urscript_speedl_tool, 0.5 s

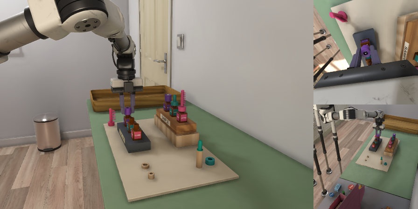R -111 257 848, 0 100 0, 95 0 31, 26. Base. Camera 355, 0 27 96, 100 0 0

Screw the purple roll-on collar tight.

speedl(in_tool([0.000, -0.001, 0.000, -0.01, 0.01, -0.01]), a=5)
rq_move(167)
set_base([0.000, 0.000, 0.000])
